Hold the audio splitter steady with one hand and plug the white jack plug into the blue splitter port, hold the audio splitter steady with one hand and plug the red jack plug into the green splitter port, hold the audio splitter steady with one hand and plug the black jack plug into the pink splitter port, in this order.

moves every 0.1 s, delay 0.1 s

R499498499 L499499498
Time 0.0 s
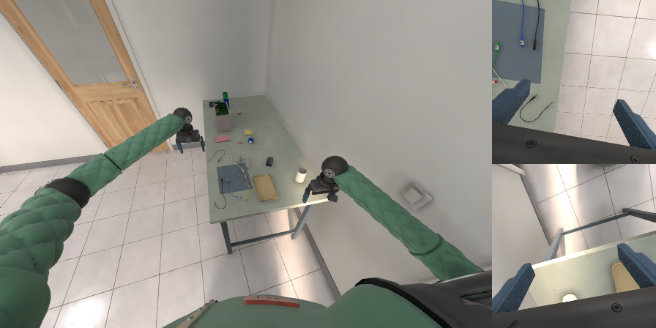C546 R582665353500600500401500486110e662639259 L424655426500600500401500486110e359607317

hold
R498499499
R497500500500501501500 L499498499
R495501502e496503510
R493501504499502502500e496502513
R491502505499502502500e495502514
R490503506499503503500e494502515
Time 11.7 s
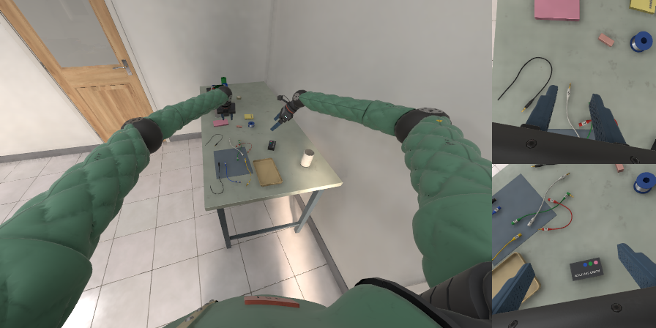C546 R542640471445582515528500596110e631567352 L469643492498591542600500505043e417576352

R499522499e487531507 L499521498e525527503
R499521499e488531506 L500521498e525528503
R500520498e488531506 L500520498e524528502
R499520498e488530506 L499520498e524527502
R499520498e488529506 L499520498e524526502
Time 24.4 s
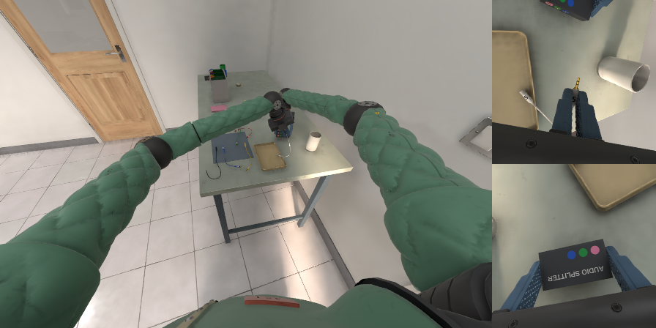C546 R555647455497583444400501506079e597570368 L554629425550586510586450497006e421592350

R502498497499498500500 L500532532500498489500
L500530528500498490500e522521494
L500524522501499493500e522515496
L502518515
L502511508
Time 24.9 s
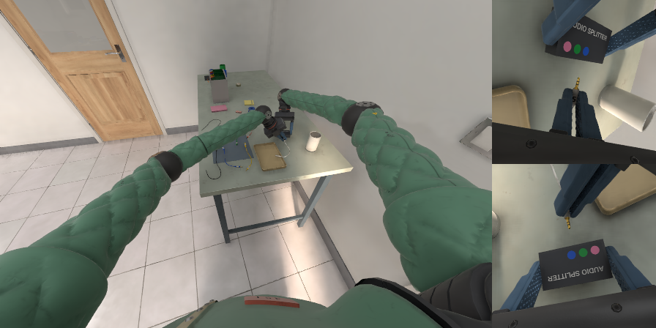C546 R556648454499582442400500503079e596570368 L555645439564576511577436498006e428605345

L500506504
L499502501500500499500
hold
R499498498
hold
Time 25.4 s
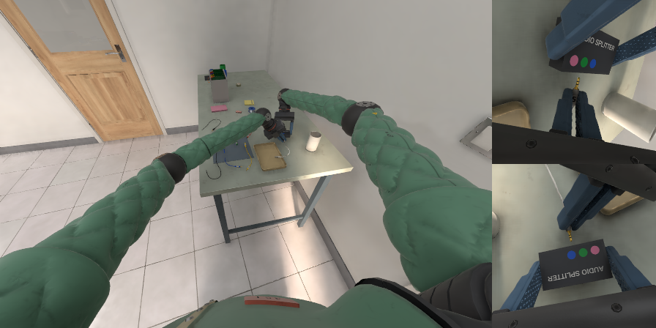C546 R556647454499582442400500503079e596570368 L556648441564576511576436498006e431606345

hold
hold
L499497499
L499495498
hold
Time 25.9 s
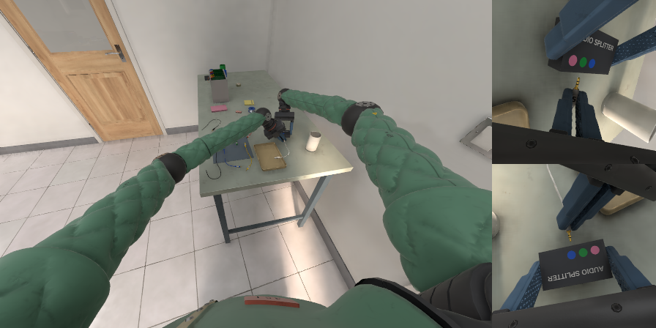C546 R556648454499582442400500503079e595570368 L556648441564576511577436498006e431606345

hold
hold
hold
hold
hold
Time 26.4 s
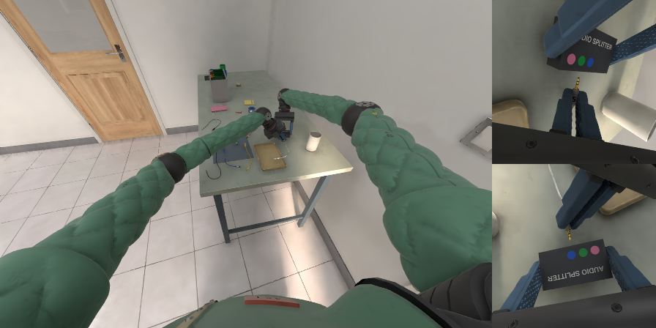C546 R556648454499582442400500503079e595570368 L556647441564576511577436498006e430606345

hold
hold
hold
hold
hold
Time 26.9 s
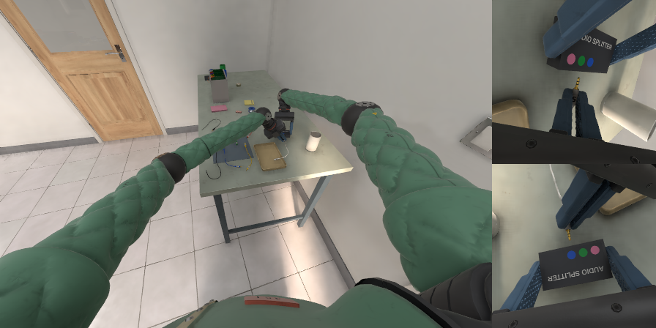C546 R556648454499582442400500503079e595570368 L556647441564576511577436498006e430606345

hold
hold
hold
hold
hold
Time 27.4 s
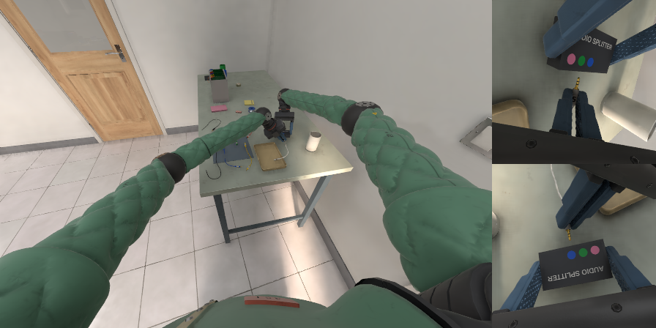C546 R556648454499582442400500503079e595570368 L556647441564576511577436498006e430606345

hold
hold
hold
hold
hold
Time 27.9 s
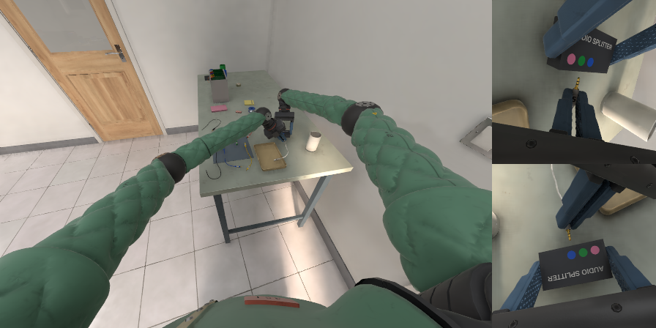C546 R556648454499582442400500503079e595570368 L556647441564576511577436498006e430606345

hold
hold
hold
hold
L499498501
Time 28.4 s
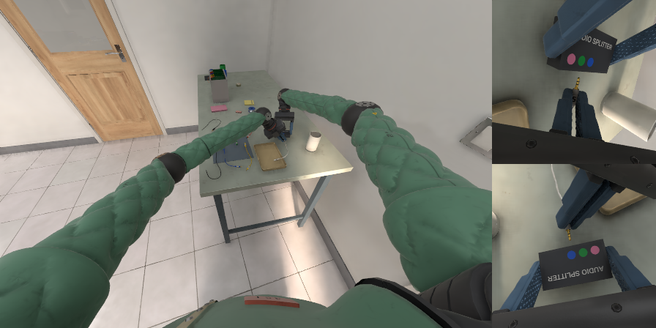C546 R556648454499582442400500503079e595570368 L556647441564576511577436498006e430606345

L499498503
L500498505
L500498505
L499498504
L498498503
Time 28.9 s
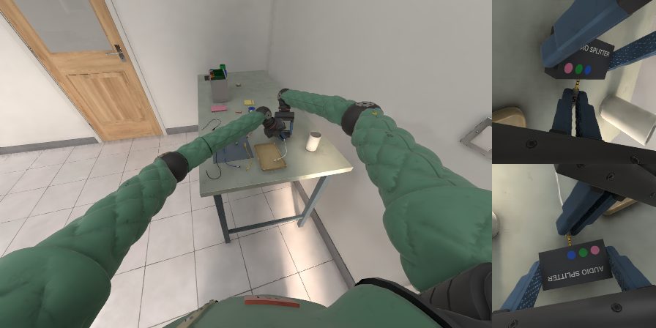C546 R556648454499582442400500503079e595570368 L556647444564576510577436498006e433605346

hold
hold
hold
R500498497 L499498501
R500498496 L499498503501499500500
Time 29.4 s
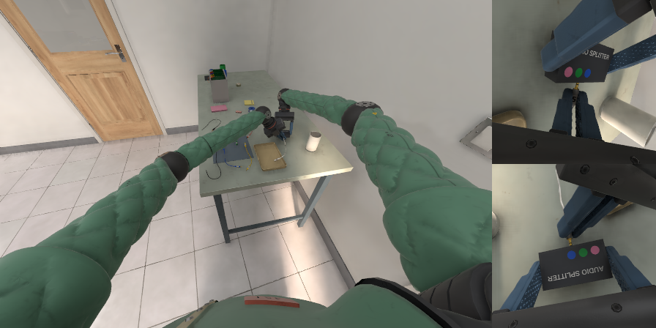C546 R556647454499582443400500503079e596570368 L556647445564576510576436498006e433605346

R500499495499500500500 L500498506
R500499494498500500500 L499498507502499500500
R499499493 L499498507
L498498507502498500500
R499499494499499500500 L499498505
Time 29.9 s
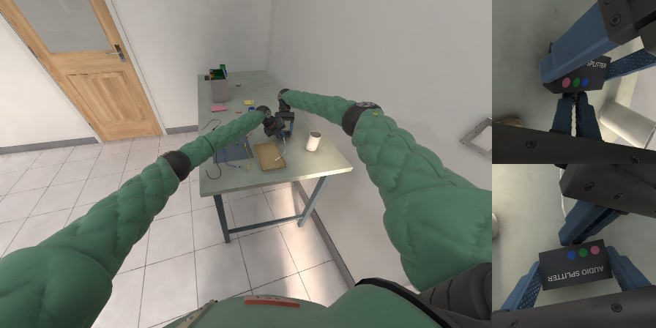C546 R556648454499582443400500503079e596570367 L556647447564576511577436498006e435604346

hold
hold
hold
R499498494 L499498503501499500500
R499498495499500500500 L498498502
R499498497 L498498500500500500500
